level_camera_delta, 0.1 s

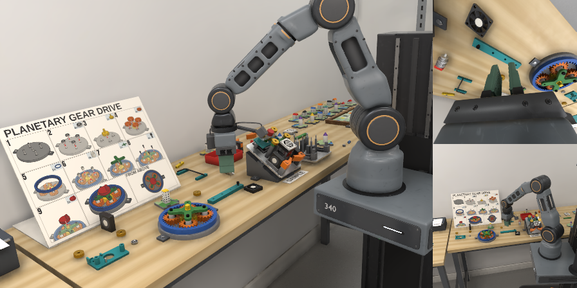R 1 391 1056, 0 100 0, 3 0 -100, 17. Base. Camera 482, -2 29 96, 100 7 0

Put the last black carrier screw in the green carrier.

R520506539501483500500
